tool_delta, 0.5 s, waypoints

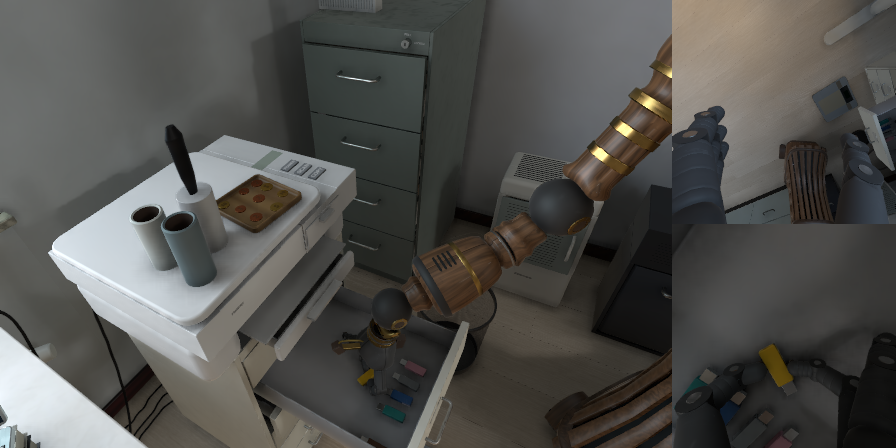R 7 849 479, -22 98 0, -24 -6 97, 21, tips 0 -27 129, 23 99 132, 0 11 131, -23 99 132. L 131 463 -117, 0 100 0, -40 0 92, 126, tips 0 76 145, 23 -74 147, 0 -74 147, -23 -74 147. Camera 852, -5 65 76, 100 7 0

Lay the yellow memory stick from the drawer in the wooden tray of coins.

R500500500500500500481t500509498i500494505m500493496r500494505 L500500500
